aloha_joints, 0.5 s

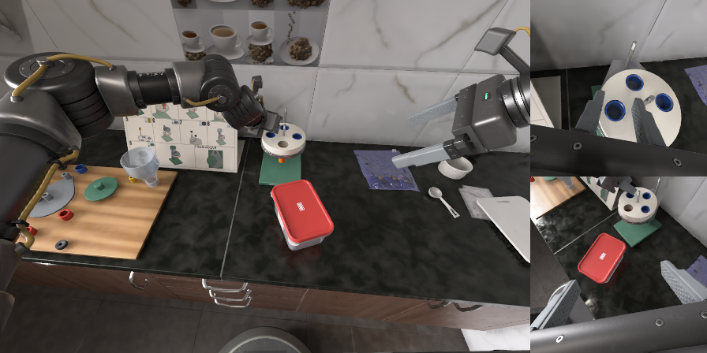R joints 111 67 -67 138 -74 19 -64, 428 -261 368, 41 49 -77, 83 -55 9, 110. L joints 97 10 -99 85 -50 -27 -48, 693 -25 209, 65 -33 -68, -46 -89 0, 38. Torso joints 767. Base. Camera 129 -1 610, 66 -1 -75, -1 -100 0
[1.685, 0.178, -1.723, 1.489, -0.866, -0.474, -0.843, 0.35, 1.945, 1.170, -1.174, 2.407, -1.292, 0.337, -1.120, 1.00, 0.767, 0.000, 0.000, 0.000]

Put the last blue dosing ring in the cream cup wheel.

[1.764, 0.363, -1.695, 1.663, -1.012, -0.517, -0.667, 0.42, 1.943, 1.173, -1.174, 2.407, -1.291, 0.336, -1.123, 1.00, 0.767, 0.000, 0.000, 0.000]
